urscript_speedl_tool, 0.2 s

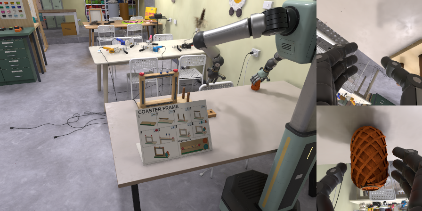R 912 770 1827, -13 89 44, -96 1 -29, 80, tips 0 -49 145, 23 47 147, 0 49 147, -23 47 147. L 409 668 1558, -4 88 47, -65 34 -68, 40, tips 0 30 145, 23 -28 146, 0 -28 146, -23 -27 147. Base. Camera 1594, 0 49 87, 100 -1 0

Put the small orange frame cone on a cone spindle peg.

speedl(in_tool([0.000, 0.000, 0.004, 0.00, 0.00, 0.00]), a=5) # right
rq_move(95) # right
set_thumb([0.000, 0.000, 0.000]) # right
set_index([0.000, -0.002, 0.000]) # right
set_middle([0.000, 0.000, 0.000]) # right
set_ring([0.000, -0.001, 0.000]) # right
speedl(in_tool([0.000, 0.000, 0.000, 0.00, 0.00, 0.00]), a=5) # left
rq_move(173) # left
set_thumb([0.000, 0.000, 0.000]) # left
set_index([0.000, 0.000, 0.000]) # left
set_middle([0.000, 0.000, 0.000]) # left
set_ring([0.000, 0.000, 0.000]) # left
set_base([0.000, 0.000, 0.00])
